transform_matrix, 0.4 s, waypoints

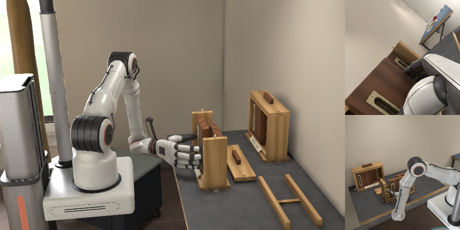R 477 298 116, 100 2 1, 2 -100 7, 136, tips 30 -24 173, 30 145 177, 5 142 177, -19 140 174, -40 156 140. Base. Camera 198 -1357 880, 9 93 -35, 99 -11 -3
matrix: -0.009 0.019 1.000 0.477 0.065 -0.998 0.020 0.298 0.998 0.065 0.007 0.116; gripper: 0.136; thumb: 0.030 -0.024 0.173; index: 0.030 0.145 0.177; middle: 0.005 0.142 0.177; ring: -0.019 0.140 0.174; little: -0.040 0.156 0.140
base: 0.000 0.000 0.000

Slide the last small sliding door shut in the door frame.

matrix: -0.024 0.248 0.968 0.456 0.063 -0.966 0.249 0.299 0.998 0.067 0.008 0.116; thumb: 0.022 -0.029 0.168; index: 0.030 0.160 0.171; middle: 0.006 0.160 0.172; ring: -0.018 0.159 0.167; little: -0.039 0.164 0.133
